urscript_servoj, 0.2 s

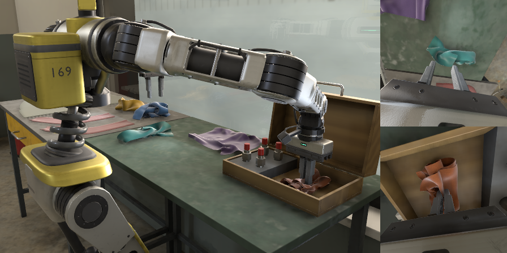R joints 72 60 -94 83 -97 69 24, 460 -380 790, 0 0 -100, 1 100 0, 5. L joints 97 63 -101 108 92 -84 -50, 418 295 931, 0 0 -100, -100 7 0, 40. Torso joints 401. Base. Camera -343 -896 1207, 59 76 -28, 78 -62 -1
servoj([1.2516, 1.0535, -1.6390, 1.4410, -1.6848, 1.2051, 0.4237]) # right
rq_move(244) # right
servoj([1.6888, 1.1081, -1.7667, 1.8839, 1.5974, -1.4699, -0.8759]) # left
rq_move(163) # left
set_torso([0.401])
set_base([0.000, 0.000, 0.0000])

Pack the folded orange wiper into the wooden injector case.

servoj([1.2487, 1.0498, -1.6412, 1.4336, -1.6821, 1.2077, 0.4197]) # right
rq_move(209) # right
set_base([0.000, 0.000, 0.0001])
